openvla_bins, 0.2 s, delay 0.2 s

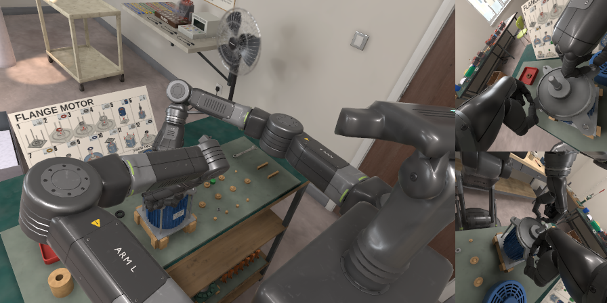R -164 51 890, -16 76 63, -15 61 -78, 1, tips 18 35 106, 19 58 108, 6 43 72, -10 40 63, -21 39 57. L -173 140 778, -17 76 62, 98 17 6, 1, tips 18 -34 107, 19 -57 108, 6 -44 72, -10 -40 64, -21 -39 57. Base. Camera 1664, 17 -76 -62

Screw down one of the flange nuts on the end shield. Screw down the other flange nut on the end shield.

129 128 129 116 185 175 0 128 128 128 128 128 128 128 128 127 128 128 126 127 128 127 128 127 129 115 185 174 0 128 128 128 128 128 128 128 128 127 128 128 127 128 128 127 128 128 128
